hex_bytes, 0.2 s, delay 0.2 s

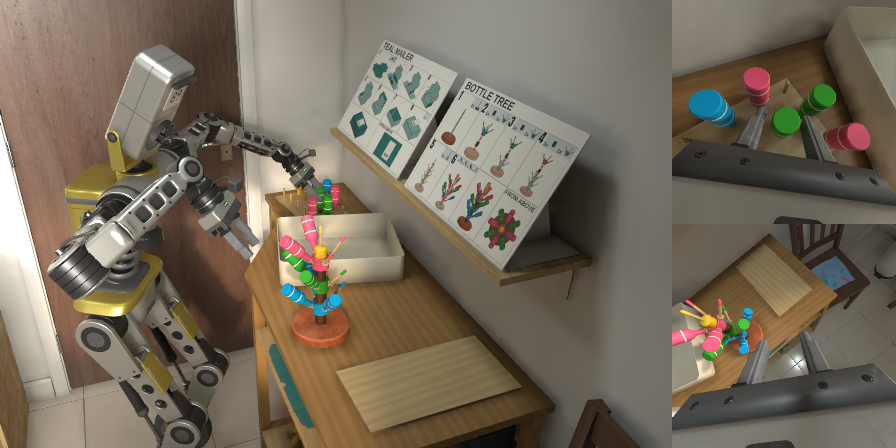R -179 673 1144, 60 79 -7, -13 0 -99, 43. L -45 962 2013, 68 71 -19, -28 1 -96, 48. Base. Camera 1047, 1 47 88, 100 -1 0

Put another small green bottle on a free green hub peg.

8008008008008008009AF8058007FB800800800C08800800800
